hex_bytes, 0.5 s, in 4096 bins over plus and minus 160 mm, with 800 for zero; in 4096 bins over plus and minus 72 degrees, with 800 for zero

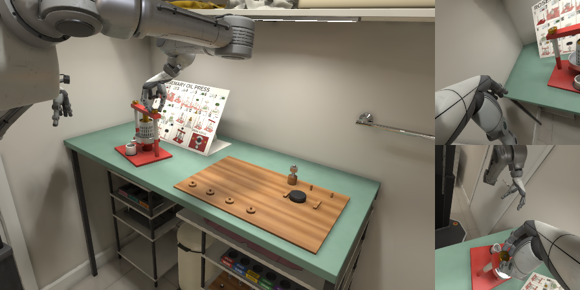R -232 304 1079, 0 100 -1, -100 1 5, 18, tips 16 34 133, 25 69 135, 7 67 134, -11 44 68. L -569 338 1030, 0 100 0, 17 0 -99, 104, tips 9 10 133, 25 -112 135, 6 -113 135, -11 -113 131. Base. Camera 1370, 1 38 92, 100 -3 0

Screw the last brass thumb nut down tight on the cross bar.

8157FD80B7FF80ADF9F9B8008117FF8077EE7F97F67F57FD80080E7BD80A8077FD800800800000800800800800800800800800800800800800801801802
